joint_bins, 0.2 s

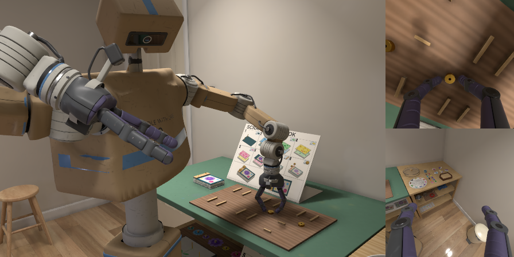R joints 74 125 -38 139 -44 22 -161, 319 -412 481, 80 28 -53, 40 -91 13, 126, tips 0 -74 146, 0 74 147. L joints 60 59 -86 95 -68 -17 126, 321 407 27, 0 0 -100, -100 -7 0, 32, tips 0 25 146, 0 -24 147. Torso joints 582. Base. Camera 530 -805 597, -39 90 -20, 92 39 -3

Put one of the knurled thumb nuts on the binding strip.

128 128 128 128 128 128 128 255 128 128 128 128 128 128 126 127 128 126 130 127 127 65 128 128 128 128 128 128 128 128 128 128
